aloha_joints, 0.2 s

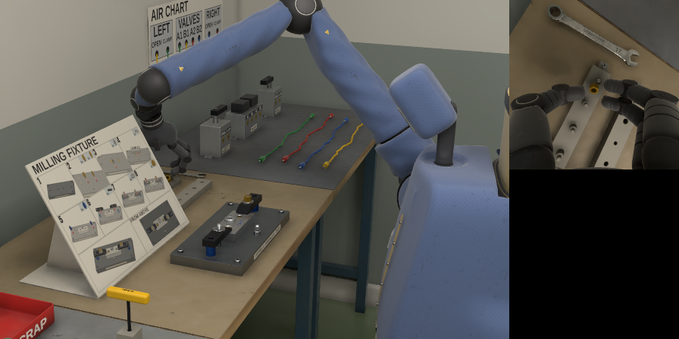R joints 143 7 -146 91 -78 44 -56, 791 -224 44, -5 -42 -91, -94 -28 18, 26, tips 0 -25 159, 15 24 160, -15 23 160. Torso joints 307. Base. Camera 134 1724 766, 19 -92 -33, -98 -21 2
[2.494, 0.115, -2.552, 1.583, -1.359, 0.769, -0.973, 0.17, 0.000, -0.025, 0.159, 0.015, 0.024, 0.160, -0.015, 0.023, 0.160, 0.307, 0.000, 0.000, 0.000]

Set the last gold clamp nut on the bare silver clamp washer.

[2.492, 0.119, -2.551, 1.587, -1.357, 0.764, -0.969, 0.17, 0.000, -0.025, 0.159, 0.015, 0.024, 0.161, -0.015, 0.023, 0.160, 0.307, 0.000, 0.000, 0.000]
